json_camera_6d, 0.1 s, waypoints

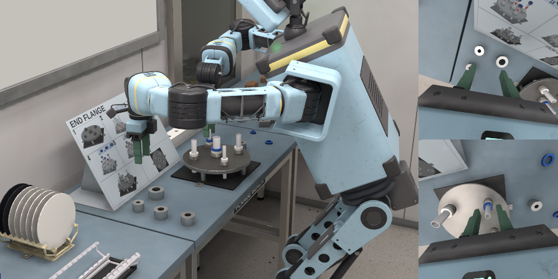R 0 -28 2193, 1 93 36, 42 -33 84, 35. L -197 47 1872, 1 93 37, 27 -36 90, 53. Base. Camera 908, -1 -93 -37
{"right": {"position": [0.000, -0.028, 2.193], "rotation": [-0.908, -0.146, 0.394, 0.420, -0.335, 0.844], "gripper": 0.035}, "left": {"position": [-0.197, 0.047, 1.872], "rotation": [-0.964, -0.092, 0.249, 0.266, -0.358, 0.895], "gripper": 0.053}, "base": [0.000, 0.000, 0.000]}

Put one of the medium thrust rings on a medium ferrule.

{"right": {"position": [0.000, -0.072, 2.196], "rotation": [-0.907, -0.154, 0.392, 0.422, -0.330, 0.845], "gripper": 0.047}, "left": {"position": [-0.198, 0.047, 1.873], "rotation": [-0.966, -0.094, 0.241, 0.258, -0.362, 0.896], "gripper": 0.053}, "base": [0.000, 0.000, 0.000]}
